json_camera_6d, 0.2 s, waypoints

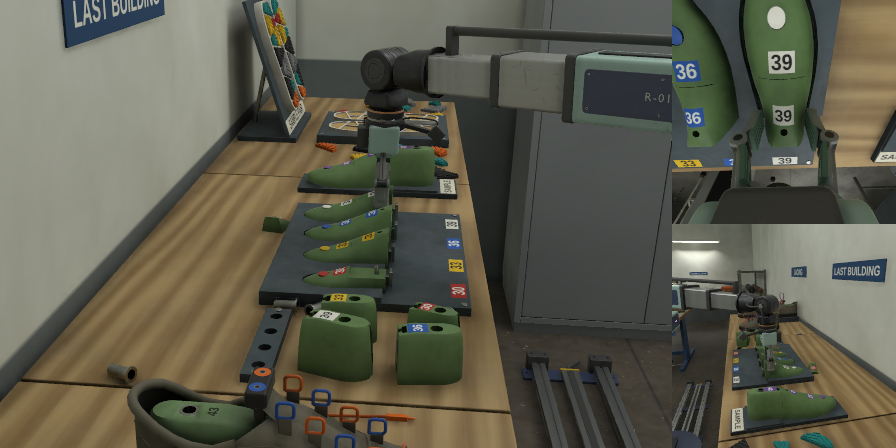R 82 -51 1502, -2 94 35, 8 -35 93, 50. Camera 517, 2 -94 -34
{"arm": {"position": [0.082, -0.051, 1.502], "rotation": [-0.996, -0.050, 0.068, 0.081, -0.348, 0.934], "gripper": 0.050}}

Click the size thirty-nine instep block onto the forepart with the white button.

{"arm": {"position": [0.082, -0.051, 1.502], "rotation": [-0.997, -0.038, 0.072, 0.081, -0.337, 0.938], "gripper": 0.063}}
